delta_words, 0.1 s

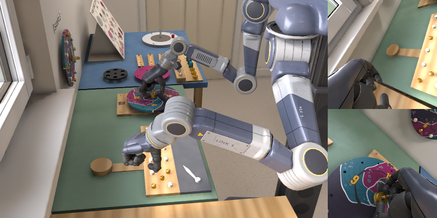R -52 733 1298, 1 100 0, -98 1 -18, 9, tips 18 29 106, 18 63 108, 7 43 71, -10 40 62, -21 39 56. L -56 620 718, 0 100 0, 82 0 -57, 12, tips 17 -28 107, 18 -66 108, 6 -43 74, -10 -40 66, -22 -39 60. Base. Camera 760, 0 52 85, 100 1 0

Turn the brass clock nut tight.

R right 0 cw 26 close 9t500507497i501491496m500500497r500500497l501501498 L right 0 open 1t500500500i500501500m500500500r500500500l500500500 B500500500
